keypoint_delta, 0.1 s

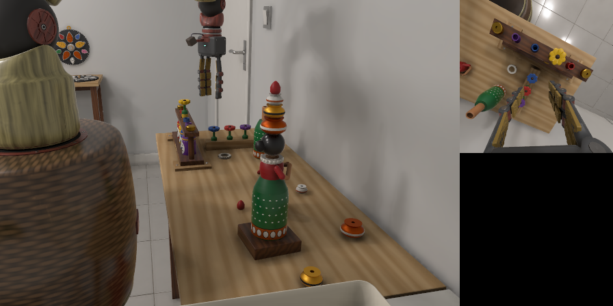R -59 251 1325, -1 100 -1, -65 0 76, 58. Camera 450, 0 34 94, 100 -1 0

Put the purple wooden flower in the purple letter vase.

R555522505486499491520500513
